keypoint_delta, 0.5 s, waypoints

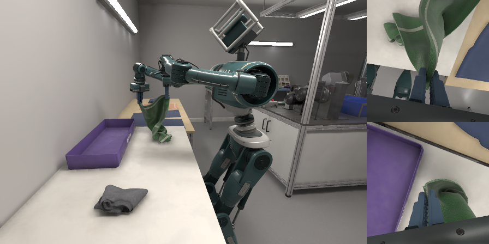R -276 222 1130, -8 99 11, 77 -1 64, 4. L -99 175 1084, -1 99 12, -13 -12 98, 8. Base. Camera 1276, 0 30 95, 100 -1 0

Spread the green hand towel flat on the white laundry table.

R512417496482495514465493517 L522433511498492525496497535 B500500500
